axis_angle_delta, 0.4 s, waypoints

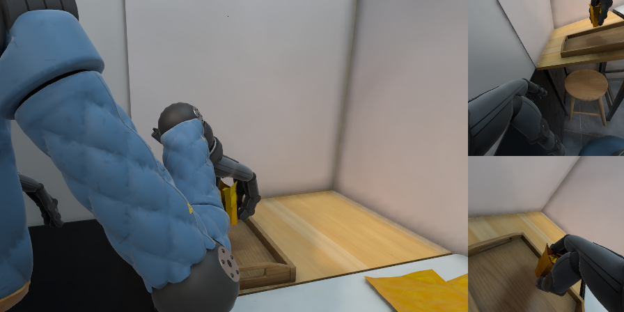R 468 -292 834, 11 5 -99, 88 -48 7, 25, tips 17 25 124, 25 67 125, 6 66 125, -14 60 121. L 313 74 793, -11 -21 -97, -98 19 7, 96, tips 17 13 122, 29 -106 123, 6 -107 125, -18 -107 121. Camera -230 -631 1123, 88 41 -23, 43 -90 0

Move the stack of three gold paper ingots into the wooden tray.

right position: -0.3 0.4 0.0; rotation: 0.19 0.27 0.95 0.4; gripper: 2.3; thumb: 0.0 0.2 0.0; index: 0.0 0.0 0.0; middle: 0.0 -0.1 0.0; ring: 0.0 0.0 0.0
left position: 0.0 0.0 0.0
